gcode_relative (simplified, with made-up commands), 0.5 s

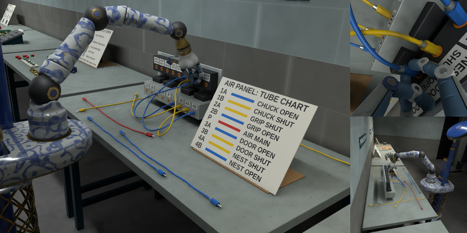R 691 -82 193, 40 -2 -92, 92 2 40, 18, tips 0 28 99, 16 -1 144, -7 -2 140. Base. Camera -276 -1269 609, 55 76 -36, 81 -58 2

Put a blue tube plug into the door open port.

G91 G1 X0.0 Y0.0 Z0.0 A0.0 B0.0 C0.0 S32.4
M100 (thumb) 0.0 1.2 2.5
M100 (index) 30.2 5.4 7.3
M100 (middle) -26.4 4.9 8.4
